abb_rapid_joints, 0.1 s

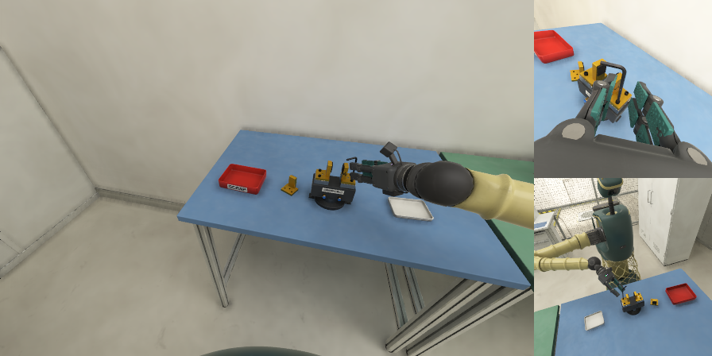R joints 113 74 71 139 46 47 -117, 670 -218 170, 81 34 -48, 39 -92 1, 32. Torso joints 540. Base. Camera 136 8 550, 78 8 -63, 10 -99 0
MoveAbsJ [113.3,73.6,71.3,138.6,45.5,47.1,-117.1], vmax, fine, tool0;
g_MoveTo 31.6;
Set_torso [539.7];
Set_base [0.0,0.0,0.0];

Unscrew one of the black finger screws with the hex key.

g_MoveTo 32.0;
Set_base [-0.1,0.0,0.0];
